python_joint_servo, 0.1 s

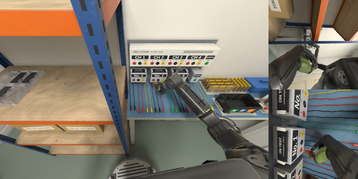R joints 29 35 -28 97 34 -75 156, 586 -243 75, 73 52 -44, -9 -57 -82, 1, tips 15 35 124, 16 56 125, 7 45 63, -10 43 56, -22 42 51. L joints -45 13 12 76 145 -104 -17, 70 212 47, -6 -75 66, -96 22 15, 10, tips 15 -34 125, 21 -59 126, 4 -59 126, -13 -60 122, -28 -62 109. Torso joints 442. Base. Head -9 49. Camera 97 -11 609, 65 -10 -75, -15 -99 0
right.servo_j([0.503, 0.619, -0.493, 1.684, 0.586, -1.305, 2.723])
right.gripper.move(0.001)
right.move_thumb(0.015, 0.035, 0.124)
right.move_index(0.016, 0.056, 0.125)
right.move_middle(0.007, 0.045, 0.063)
right.move_ring(-0.010, 0.043, 0.056)
right.move_little(-0.022, 0.042, 0.051)
left.servo_j([-0.787, 0.219, 0.217, 1.335, 2.526, -1.822, -0.300])
left.gripper.move(0.010)
left.move_thumb(0.015, -0.034, 0.125)
left.move_index(0.021, -0.059, 0.126)
left.move_middle(0.004, -0.059, 0.126)
left.move_ring(-0.013, -0.060, 0.122)
left.move_little(-0.028, -0.062, 0.109)
torso.move(0.442)
base.move(0.000, 0.000, 0.000)
head.move(-0.149, 0.848)

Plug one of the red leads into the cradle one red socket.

right.servo_j([0.507, 0.617, -0.495, 1.677, 0.585, -1.301, 2.719])
right.gripper.move(0.000)
right.move_thumb(0.016, 0.043, 0.122)
right.move_index(0.017, 0.049, 0.122)
right.move_middle(0.006, 0.045, 0.063)
right.move_little(-0.021, 0.041, 0.051)
left.move_little(-0.028, -0.061, 0.109)
